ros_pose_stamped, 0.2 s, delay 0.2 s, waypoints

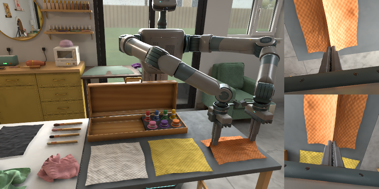R 659 138 54, 0 0 -100, 100 1 0, 2. L 653 346 53, 0 0 -100, -100 -1 0, 2. Base. Camera 1376 -341 600, -92 15 -36, 16 99 1
right_pose: {position: {x: 0.6594, y: 0.1380, z: 0.0540}, orientation: {x: -0.704, y: -0.710, z: 0.000, w: 0.000}}
right_gripper: {position: 0.0023}
left_pose: {position: {x: 0.6531, y: 0.3461, z: 0.0532}, orientation: {x: -0.711, y: 0.703, z: -0.001, w: 0.001}}
left_gripper: {position: 0.0024}
base: {forward: 0.0000, left: 0.0000, turn_left: 0.000}

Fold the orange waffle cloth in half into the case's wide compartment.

right_pose: {position: {x: 0.6581, y: 0.1385, z: 0.0711}, orientation: {x: -0.704, y: -0.710, z: 0.001, w: 0.000}}
right_gripper: {position: 0.0000}
left_pose: {position: {x: 0.6530, y: 0.3463, z: 0.0708}, orientation: {x: -0.709, y: 0.705, z: 0.001, w: 0.002}}
left_gripper: {position: 0.0000}
base: {forward: -0.0003, left: -0.0002, turn_left: 0.000}
